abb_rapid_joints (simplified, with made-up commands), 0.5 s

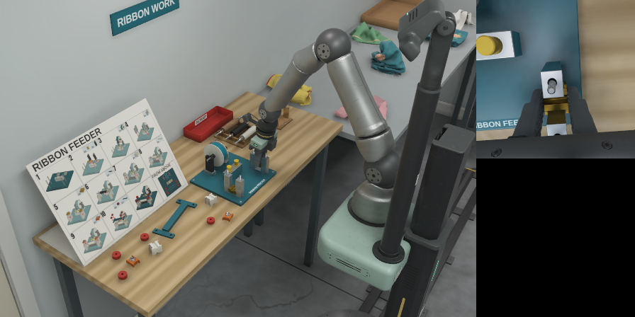R joints 7 29 0 121 3 21 -10, 501 -52 58, 15 0 -99, 1 -100 0, 25. Torso joints 559. Base. Camera -328 1265 1174, 47 -67 -58, -81 -58 1
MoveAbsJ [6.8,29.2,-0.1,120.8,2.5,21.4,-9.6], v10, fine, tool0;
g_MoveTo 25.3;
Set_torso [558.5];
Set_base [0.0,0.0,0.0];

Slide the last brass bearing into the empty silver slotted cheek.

MoveAbsJ [7.0,32.1,0.1,121.1,2.6,18.3,-9.8], v50, fine, tool0;
g_MoveTo 19.2;
